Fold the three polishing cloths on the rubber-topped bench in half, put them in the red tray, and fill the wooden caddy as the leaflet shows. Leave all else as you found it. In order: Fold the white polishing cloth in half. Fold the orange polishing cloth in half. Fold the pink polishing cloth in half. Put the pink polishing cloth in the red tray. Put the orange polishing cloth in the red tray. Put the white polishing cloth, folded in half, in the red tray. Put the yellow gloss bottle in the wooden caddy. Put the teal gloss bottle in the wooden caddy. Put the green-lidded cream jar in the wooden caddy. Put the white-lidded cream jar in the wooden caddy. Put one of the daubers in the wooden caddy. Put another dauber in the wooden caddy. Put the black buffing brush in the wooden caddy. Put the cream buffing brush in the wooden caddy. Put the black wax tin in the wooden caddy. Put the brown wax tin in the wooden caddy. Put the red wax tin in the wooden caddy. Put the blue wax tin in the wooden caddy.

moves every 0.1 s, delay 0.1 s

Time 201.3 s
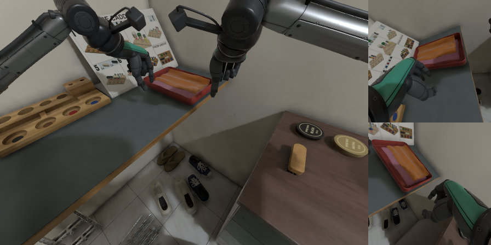C544 R519551339490599506523496597020t515523624i515571625m507543574r490540566l479539560e589528270 L468551353511599501474504404020t515477624i515430625m507456574r490460567l478461560e391539285 E514530

B500500501
B500500507
B499501516
B499502527
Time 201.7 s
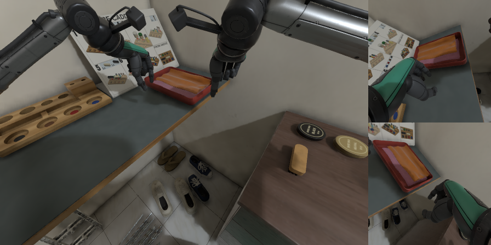C544 R519551339490599506523496597020t515523624i515571625m507543574r490540566l479539560e589528269 L468551353511599501473503404020t515477624i515430625m507456574r490460567l478461560e391539286 E514530

B499502536
B499502544
B498503552
B498504560
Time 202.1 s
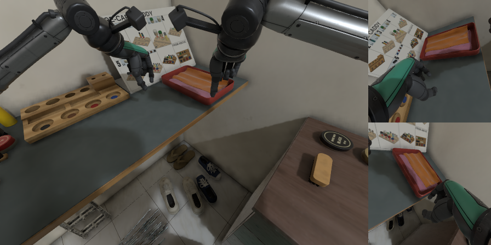C544 R519551339490599506523496597020t515523624i515571625m507543574r490540566l479539560e589528270 L468551353511599501473503404020t515477624i515430625m507456574r490460567l478461560e391539285 E514530

L499499499 B498504567
B498504572
B497504578
B497505582
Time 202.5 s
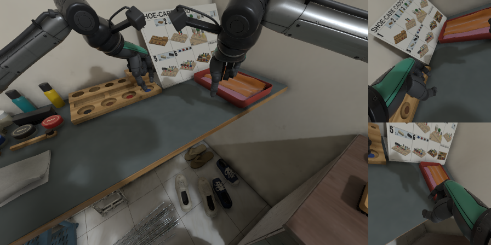C544 R519551339490599506523496597020t515523624i515571625m507543574r490540566l479539560e589528269 L468551353511599501473503404020t515477624i515430625m507456574r490460567l478461560e391538285 E514530

B497505586
B497505588
B496505590
B497505589
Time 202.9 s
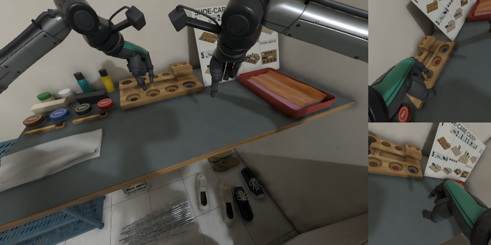C544 R519551339490599506523496597020t515523624i515571625m507543574r490540566l479539560e589528269 L468551353511599501473503404020t515477624i515430625m507456574r490460567l478461560e391538285 E514530

B497505589
B497505587
B497505585
B497504580
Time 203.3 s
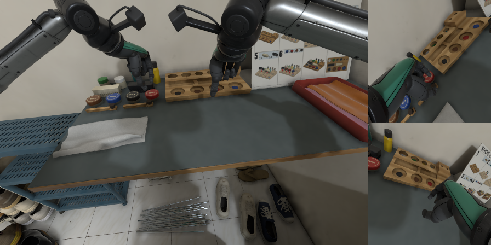C544 R519551339490599506523496597020t515523624i515571625m507543574r490540566l479539560e589528270 L468551353511599501473503404020t515477624i515430625m507456574r490460567l478461560e391539285 E514530

B497504576
B497504570
B498504564
B498503556
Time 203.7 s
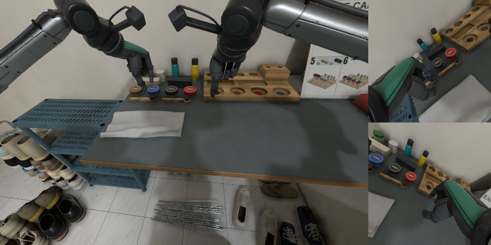C544 R519551339491599506523496597020t515523624i515571625m507543574r490540566l479539560e589528270 L468551353511599501473504404020t515477624i515430625m507456574r490460567l478461560e391539285 E514530

B499503549
B499502540
B499502532
B499501522
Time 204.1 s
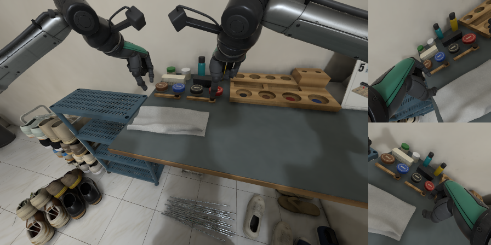C544 R519551339491599506523496597020t515523624i515571625m507543574r490540566l479539560e589528270 L468551353511599501473503404020t515477624i515430625m507456574r490460567l478461560e391539285 E514530

B500501513
hold
hold
hold
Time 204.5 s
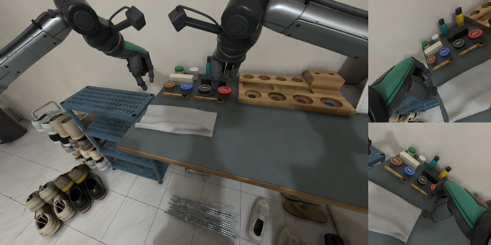C544 R519551339490599506523496597020t515523624i515571625m507543574r490540566l479539560e589528270 L468551353511599501473503404020t515477624i515430625m507456574r490460567l478461560e391539285 E514530

hold
hold
R500507500499500500500t500497500i500502500 L500507500499500500500
R499515501498500500500 L500515500498500500500
R499525502497500501500t500498500i500502500 L499525501497500501500
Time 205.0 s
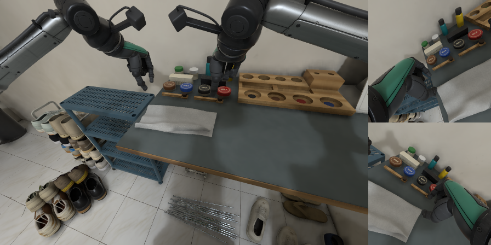C544 R519553339490599505523497597021t515522624i515572625m507543574r490540566l479539560e589530270 L468553353511599500473503404020t515477624i515430625m507456574r490460567l478461560e391539285 E514530

R498529503497500501500 L499529502497500501500
R499530502496500501500 L499531501496499501500
R499526502496500501500 L500527501496499501500
R500522501497500500500 L500522500497500501500
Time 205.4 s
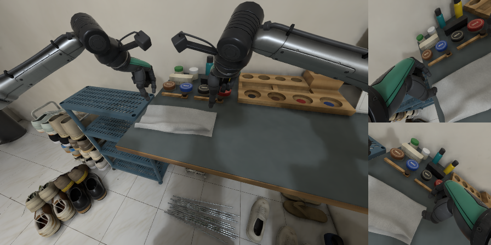C544 R518564340489599500523502597023t515520624i515573625m507543574r490540566l479539560e589535270 L468564353509599495474497403020t515477624i515430625m507456574r490460567l478461560e390542284 E514530

R500519500498500500500 L500518500498500501500
R500516500e501504499 L499515500499500500500
R500514500 L500514500
R500511499 L500512499
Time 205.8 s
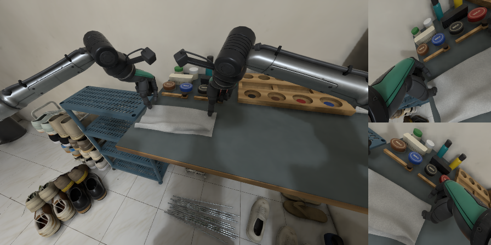C544 R518572341489599498523505597023t515520624i515573625m507543574r490540566l479539560e589537270 L468572353509599492474495404020t515477624i515430625m507456574r490460567l478461560e390544283 E514530

R500510499 L500510499
R500506500 L500506500
L500503500
R500503500499499500500
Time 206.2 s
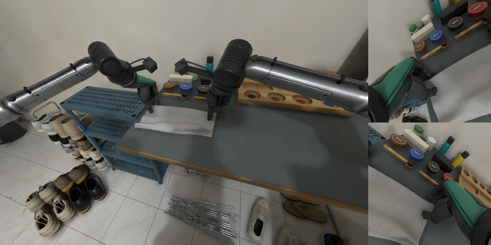C543 R518575341489599498523504597023t515520624i515572625m507543574r490540566l479539560e589539270 L468575353509599492474495404019t515477624i515430625m507456574r490460567l478461560e390545283 E514530

hold
hold
Rt500504500i500499500 Lt500498500i500502500
Rt500506500i500496500 Lt500496500i500504500
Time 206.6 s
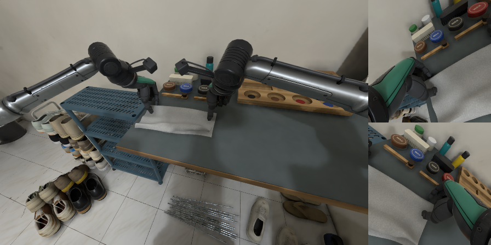C543 R518575341489599498522504597023t515521624i515572625m507543574r490540566l479539560e589539270 L468575353509599493474495404019t515477624i515430625m507456574r490460567l478461560e390545283 E514530

Lt500496500
Rt500505500 Lt500496500i500504500
Rt500505500i500495500 Lt500497500i500505500
Rt500505500 Lt500497500i500505500
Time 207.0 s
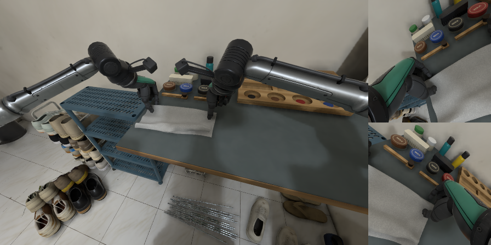C543 R518575341489599498522504597017t515526625i515571625m507543574r490540566l479539560e589539270 L468575354509599493474496404014t515472624i515431626m507456574r490460567l478461560e390545283 E514530

R500504499t500506500i500495500 Lt500497500i501506500
Rt500505500i500494500 Lt500497500i501508499
Rt500505500i500493500 Lt500497500i501508499
Rt500506499i501492499 Lt500497500i501509499
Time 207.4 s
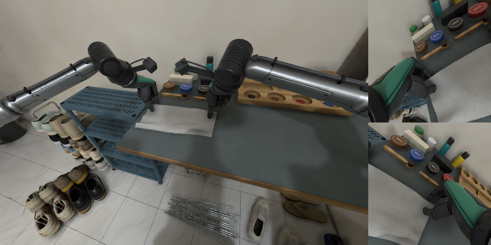C543 R518574341489599499522504597011t515531625i514570626m507543574r490540566l479539560e589539270 L468575354509599493474496404009t515469624i515435626m507456574r490460567l478461560e390545283 E514530

Rt500506499i501490499 Lt499497500
Rt500505499i501490499 Lt499497500i500507499
Rt500504500 Lt500497500i501508499
Rt500503500i501489499 Lt500496500
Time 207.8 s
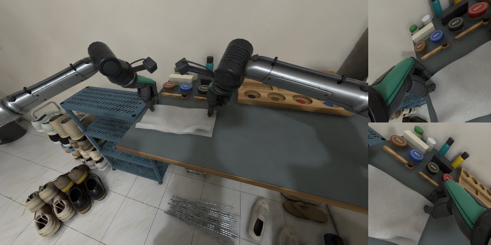C544 R518574341489599499522504597005t515537624i515568627m507543574r490540566l479539560e589539270 L468575354509599493474495404003t515466624i516440626m507456574r490460567l478461560e390545283 E514530

Rt500503500i501488499 Lt500496500i501506500
Rt500504500 Lt500495500i501506500
Ri502486498 Lt500495500i501507500
Rt500504500i502486498 Lt500495500i501508499
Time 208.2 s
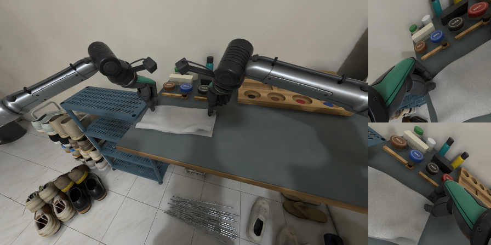C543 R518574341489599499522503597000t515540624i515565628m507543574r490540566l479539560e589539270 L467575354509599493474495404000t515463625i516444627m507456574r490460567l478461560e390545283 E514530

R499505497t500505500i502486498 Lt500494500i501509498
Rt500505500i502489498 Lt500492499i500504499
Ri502488497 Lt501493498i501508498r500500499
Ri501492498 Lt501486495i502515495m500500498r500500497l501500498
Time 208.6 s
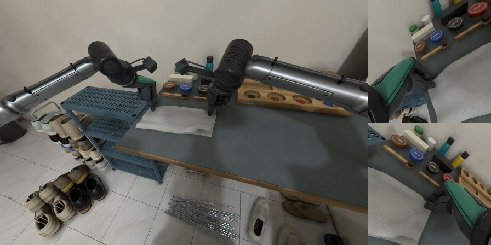C543 R518574341489599498522504597000t516543625i516558627m507543574r490540566l479539560e589539270 L468575353509599493474495404000t515462626i516445626m507456574r490460566l478461560e390545283 E514530

Rt500507497i502485496m500500499r500500499l500500499 Lt502480492i504521492m500500497
Rt501514494i503479493m500500497r500500497l500500497 Lt502479492i504522491m500500497r500500497l501500497
Rt501518492i504474490l501500497 Lm500500497r500500497
Rm500500497r500500497 Lm500500497r500500497l501500498
Rm500500497r500500497l501501497 Lm500500497r500500497l500500498
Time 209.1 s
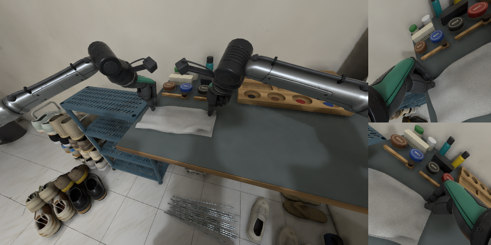C543 R518575341489599498522504597000t516542625i516556627m507543572r490540563l479539557e589539270 L468575353509599493474495404000t515461625i516447626m507456571r490460562l479460556e390545283 E514530

Rm500500497 Lm500500497r500500497l500500498
Rm500500497r500500497 Lm500500497l500500498
Rm500500497r500500497l500500498 Lm500500497r500499497l500499498
Rm500500497l500500498 Lm500500497l500499498
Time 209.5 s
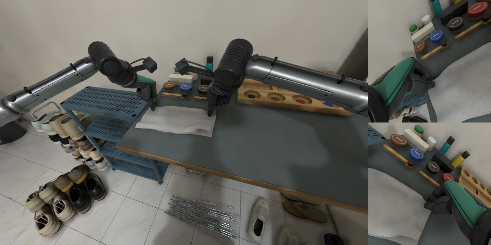C543 R518575341489599498522505597000t517542625i518556627m507543568r490540560l479540554e589539270 L467575354509599493474495404000t515461625i517447626m507456567r490460559l479460554e390545283 E514530

Rm500500497r500501498l500500498 Lm500500497l500499498
Rm500500497r500501498l500501498 Lm500499498r500499499
Rm500501498 Lm500499498r500499499l500499499
Rr499501499 Ll500499499
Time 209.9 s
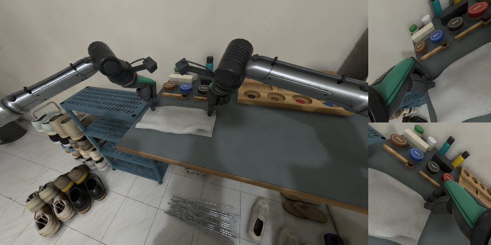C543 R518575341489599498522505597000t517542625i518556627m507544565r490541557l479540552e589539270 L467575354509599493474495404000t515461625i517447626m507456564r490459557l478459552e390545283 E514530

R499503499m500501499l500501499 L500502499r500499499
R498501499500500500500r499502499 L500500499500500500500
R498499499501500500500 L500498499501500500500r499499499
R498496499502500499500 L500495499502500500500r499499499
R499492499502500499500 L500491499503500499500
